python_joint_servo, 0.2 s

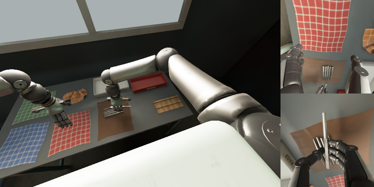R joints 85 6 -106 86 -72 -6 4, 495 23 907, 4 1 -100, -97 23 -4, 9, tips 0 -15 144, 23 12 146, 0 11 146, -23 11 146. L joints 110 54 -126 106 -68 5 -41, 498 340 986, 1 0 -100, 100 0 1, 126, tips 0 76 145, 23 -74 147, 0 -74 147, -23 -74 147. Torso joints 827. Base. Head -18 54. Camera 126 -21 1544, 56 -18 -81, -31 -95 0
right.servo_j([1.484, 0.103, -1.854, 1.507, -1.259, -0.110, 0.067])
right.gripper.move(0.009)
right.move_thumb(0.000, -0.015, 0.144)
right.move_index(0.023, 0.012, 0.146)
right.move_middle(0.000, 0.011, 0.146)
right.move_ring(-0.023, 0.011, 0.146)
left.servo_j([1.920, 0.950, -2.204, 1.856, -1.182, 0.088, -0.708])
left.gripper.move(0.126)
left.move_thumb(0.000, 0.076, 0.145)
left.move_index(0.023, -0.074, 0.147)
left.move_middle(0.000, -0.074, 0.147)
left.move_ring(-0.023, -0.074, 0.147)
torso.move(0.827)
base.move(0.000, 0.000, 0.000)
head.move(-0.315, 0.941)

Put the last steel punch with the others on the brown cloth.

right.servo_j([1.468, -0.019, -1.896, 1.376, -1.225, -0.099, -0.061])
right.gripper.move(0.000)
right.move_thumb(0.000, -0.003, 0.139)
right.move_index(0.023, 0.005, 0.143)
right.move_middle(0.000, 0.002, 0.142)
right.move_ring(-0.023, 0.003, 0.143)
left.servo_j([1.917, 0.949, -2.204, 1.855, -1.179, 0.086, -0.708])
torso.move(0.829)
